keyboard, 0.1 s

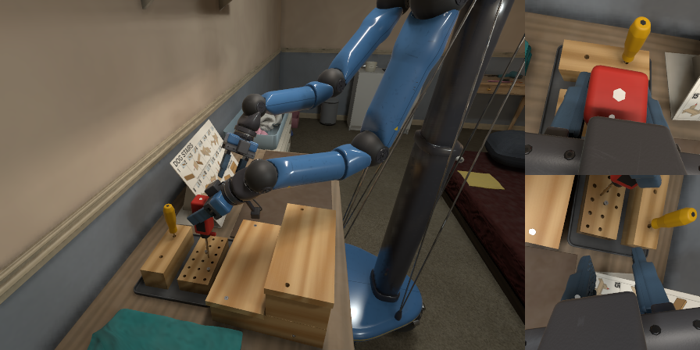R -102 425 692, -35 82 -44, -87 -46 -17, 40. L -172 458 558, -76 63 18, 23 0 97, 46. Base. Camera 681, 0 52 85, 100 0 0

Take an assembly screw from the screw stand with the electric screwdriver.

L> r6 x10
